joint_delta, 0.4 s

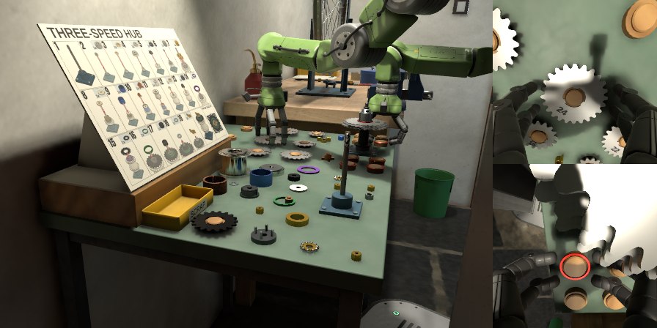R joints -27 -43 31 105 143 114 147, 252 -111 806, 0 0 -100, 93 38 0, 43, tips 18 -29 131, 18 29 130, -18 29 130, -18 -29 131. L joints -13 0 37 56 142 115 -56, 507 99 822, 0 0 -100, 86 -51 0, 106, tips 19 61 147, 18 -61 146, -18 -61 147, -18 61 146. Torso joints 786. Base. Camera -244 1046 1111, 64 -71 -30, -74 -67 1

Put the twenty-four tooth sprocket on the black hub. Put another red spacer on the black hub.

R499500499500501498502497t500503500i500497500m500497500r500503500 L500498500502501499500497t500498500i500503500m500503500r500497500 B500500500
